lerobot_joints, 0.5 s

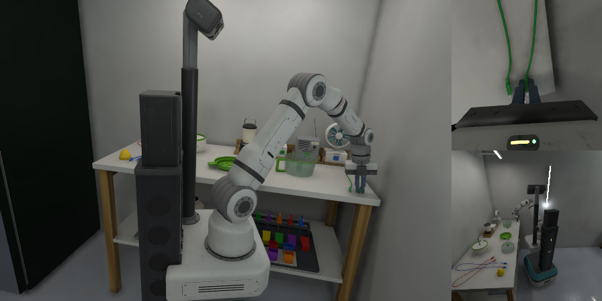R joints -22 32 92 -9 50 145, 622 201 14, 16 -7 -98, 88 -44 17, 8. Torso joints 297. Base. Camera -70 -689 452, 13 95 -30, 99 -12 6
{"j1.pos": -22.4, "j2.pos": 31.5, "j3.pos": 92.2, "j4.pos": -9.5, "j5.pos": 49.8, "j6.pos": 144.9, "grip.pos": 7, "t1.pos": 296.6, "forward.pos": 0.0, "left.pos": 0.0, "turn_left.pos": 0.0}

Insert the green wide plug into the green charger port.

{"j1.pos": -22.9, "j2.pos": 30.7, "j3.pos": 91.6, "j4.pos": -9.4, "j5.pos": 51.6, "j6.pos": 138.0, "grip.pos": 5, "t1.pos": 296.5, "forward.pos": 0.2, "left.pos": 0.0, "turn_left.pos": 0.0}
